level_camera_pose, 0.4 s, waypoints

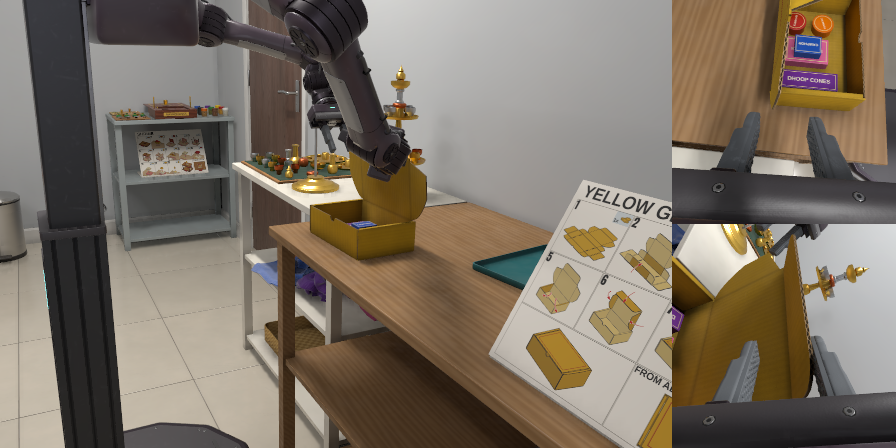R 109 231 1340, 3 17 99, 27 -95 15, 43. L 17 261 1596, 31 76 -56, -88 0 -48, 40. Base. Camera 456, 1 28 96, 100 -2 0
R527558585503517599527405515043 L504565649531576444412500452040 B500500500

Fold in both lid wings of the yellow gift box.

R528555585497531595551419528044 L505565649531576443412500452040
